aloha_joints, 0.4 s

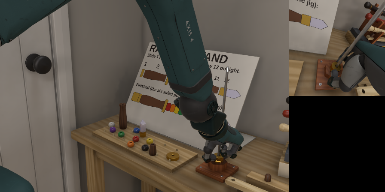R joints 29 50 104 -14 28, 606 -267 32, 24 19 -95, 63 -78 0, 9, tips 17 29 106, 18 63 107, 6 44 65. Torso joints 632. Camera -128 -325 434, 90 31 -31, 33 -94 0
[0.503, 0.866, 1.819, -0.252, 0.495, 0.10, 0.017, 0.029, 0.106, 0.018, 0.063, 0.107, 0.006, 0.044, 0.065, 0.632]

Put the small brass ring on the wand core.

[0.503, 0.868, 1.817, -0.252, 0.496, 0.10, 0.017, 0.028, 0.106, 0.017, 0.064, 0.107, 0.006, 0.043, 0.065, 0.632]
